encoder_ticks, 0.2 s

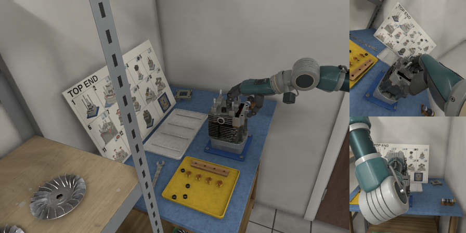R joints -33 25 18 128 24 -40 3, 395 -309 977, 36 -6 -93, 93 1 36, 55, tips 15 14 124, 21 86 125, 4 80 125, -12 85 122, -27 86 109. Torso joints 859. Base. Camera 253 384 1443, 41 -72 -57, -90 -43 -10
1669,2330,2254,3506,2325,1590,2085,55,15,14,124,21,86,125,4,80,125,-12,85,122,-27,86,109,859,0,0,2048

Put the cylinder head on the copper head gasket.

1672,2342,2270,3536,2334,1554,2099,53,15,13,124,21,81,125,4,81,125,-12,81,122,-29,85,110,859,0,0,2048
